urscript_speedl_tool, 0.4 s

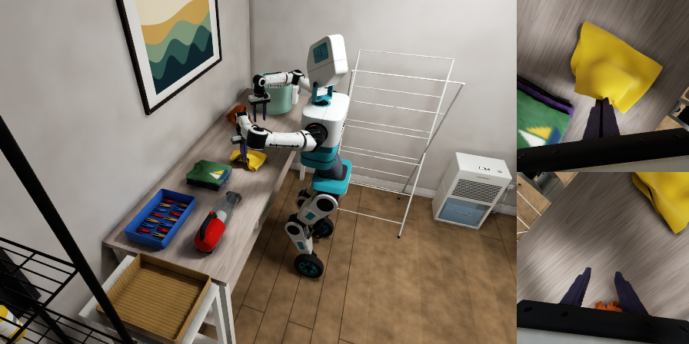R 3 979 1782, 1 100 0, -95 1 -32, 52. L -86 1032 1425, 1 100 0, 95 -1 31, 3. Base. Camera 1111, 0 62 78, 100 0 0

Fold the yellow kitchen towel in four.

speedl(in_tool([0.000, 0.000, 0.000, 0.00, 0.00, 0.00]), a=5) # right
rq_move(151) # right
speedl(in_tool([-0.032, -0.012, -0.034, 0.00, 0.01, -0.36]), a=5) # left
rq_move(254) # left
set_base([0.000, 0.000, 0.000])
